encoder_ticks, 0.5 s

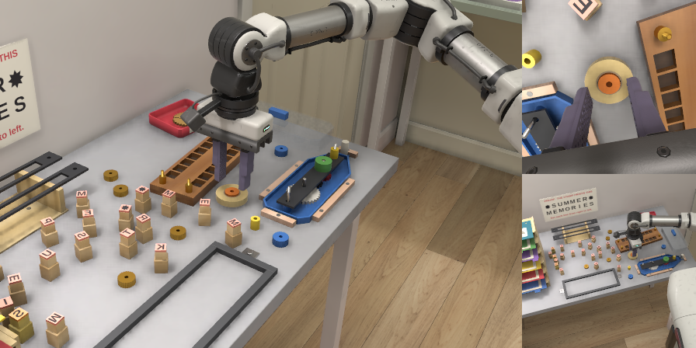R joints 23 105 -87 104 -75 89 -19, 662 249 45, 0 0 -100, 98 19 0, 36. Torso joints 486. Camera 60 888 602, 55 -65 -53, -74 -67 5
2308,3244,1061,3230,1198,3063,1826,36,486

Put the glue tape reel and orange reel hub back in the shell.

2309,3228,1040,3240,1177,3045,1831,19,485
